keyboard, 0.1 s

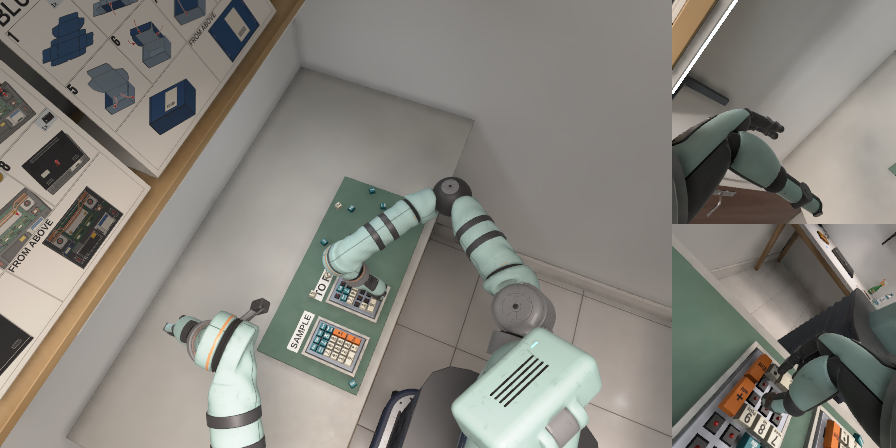R 59 1210 424, -12 99 6, 90 14 -41, 17, tips 13 18 104, 13 58 105, 5 37 62. L -243 811 201, 0 100 0, 92 0 -40, 81, tips 13 10 103, 18 -89 104, 3 -90 105. Base. Camera 2113, -2 89 46, 100 3 0

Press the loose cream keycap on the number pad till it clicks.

R> r8 z2
